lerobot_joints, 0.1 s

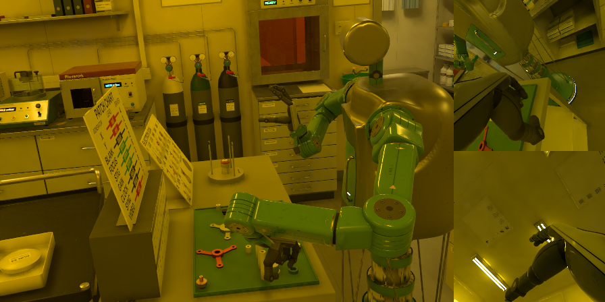R joints 40 70 -80 139 -105 -93 111, 377 -251 347, 93 0 36, -36 0 93, 96, tips 15 -12 123, 21 106 124, 4 106 125. L joints 35 70 -28 96 108 -106 -105, 339 399 92, 0 0 -100, 59 81 0, 26, tips 16 -19 106, 16 -75 107, 6 -44 74. Torso joints 328. Base. Camera 327 1317 702, 12 -94 -31, -99 -10 -8
{"right_j1.pos": 40.5, "right_j2.pos": 70.3, "right_j3.pos": -80.4, "right_j4.pos": 139.2, "right_j5.pos": -105.3, "right_j6.pos": -92.5, "right_j7.pos": 111.4, "right_grip.pos": 100, "right_thumb_x.pos": 15.0, "right_thumb_y.pos": -12.1, "right_thumb_z.pos": 123.1, "right_index_x.pos": 21.2, "right_index_y.pos": 105.7, "right_index_z.pos": 124.2, "right_middle_x.pos": 4.0, "right_middle_y.pos": 106.4, "right_middle_z.pos": 125.3, "left_j1.pos": 34.9, "left_j2.pos": 69.7, "left_j3.pos": -27.8, "left_j4.pos": 95.8, "left_j5.pos": 108.0, "left_j6.pos": -106.2, "left_j7.pos": -105.0, "left_grip.pos": 27, "left_thumb_x.pos": 15.8, "left_thumb_y.pos": -18.6, "left_thumb_z.pos": 106.4, "left_index_x.pos": 16.3, "left_index_y.pos": -74.9, "left_index_z.pos": 107.2, "left_middle_x.pos": 6.1, "left_middle_y.pos": -43.9, "left_middle_z.pos": 73.8, "t1.pos": 327.9, "forward.pos": 0.0, "left.pos": 0.0, "turn_left.pos": 0.0}

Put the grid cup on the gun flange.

{"right_j1.pos": 40.5, "right_j2.pos": 70.3, "right_j3.pos": -80.4, "right_j4.pos": 139.1, "right_j5.pos": -105.3, "right_j6.pos": -92.6, "right_j7.pos": 111.5, "right_grip.pos": 100, "right_thumb_x.pos": 15.0, "right_thumb_y.pos": -12.0, "right_thumb_z.pos": 123.1, "right_index_x.pos": 21.2, "right_index_y.pos": 105.6, "right_index_z.pos": 124.3, "right_middle_x.pos": 4.0, "right_middle_y.pos": 106.3, "right_middle_z.pos": 125.3, "left_j1.pos": 37.2, "left_j2.pos": 68.1, "left_j3.pos": -29.6, "left_j4.pos": 96.5, "left_j5.pos": 107.4, "left_j6.pos": -107.5, "left_j7.pos": -104.8, "left_grip.pos": 27, "left_thumb_x.pos": 15.9, "left_thumb_y.pos": -19.3, "left_thumb_z.pos": 106.4, "left_index_x.pos": 16.2, "left_index_y.pos": -74.1, "left_index_z.pos": 107.2, "left_middle_x.pos": 6.1, "left_middle_y.pos": -43.9, "left_middle_z.pos": 74.0, "t1.pos": 328.1, "forward.pos": 0.0, "left.pos": -0.1, "turn_left.pos": 0.0}
